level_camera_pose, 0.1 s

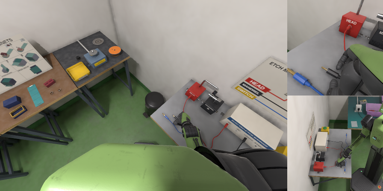R 236 766 232, -30 93 19, 61 4 79, 16, tips 17 25 106, 17 69 108, 6 43 74, -10 40 66. Base. Camera 763, 0 87 49, 100 0 0
R559692308470593519561504579016t500500500i500500500m500500500r500500500 B500500500

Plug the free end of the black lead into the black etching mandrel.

R559692308470593519561504579009t500505500i500495500m500500499r500500499
